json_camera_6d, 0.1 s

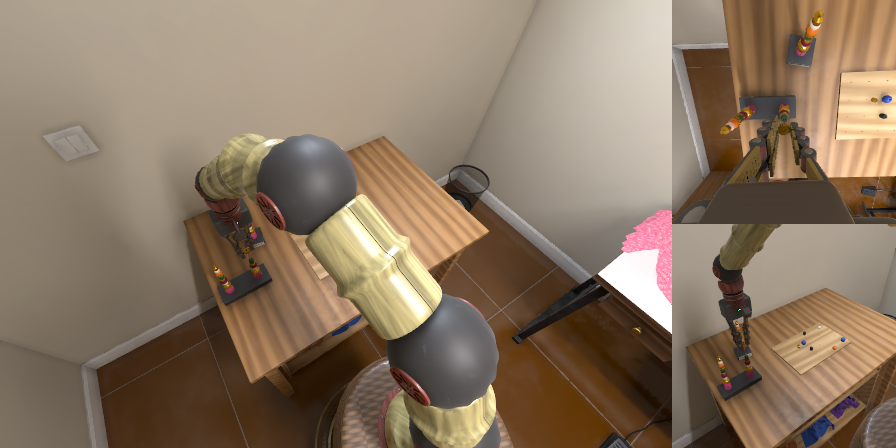R -269 69 899, -1 58 81, 84 -44 32, 18. Base. Camera 977, 0 -58 -81
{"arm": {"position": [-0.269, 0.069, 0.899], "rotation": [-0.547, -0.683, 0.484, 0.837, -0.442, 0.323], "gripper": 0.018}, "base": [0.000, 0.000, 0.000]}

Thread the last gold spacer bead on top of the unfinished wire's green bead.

{"arm": {"position": [-0.268, 0.073, 0.904], "rotation": [-0.547, -0.683, 0.484, 0.837, -0.442, 0.323], "gripper": 0.009}, "base": [0.000, 0.000, 0.000]}
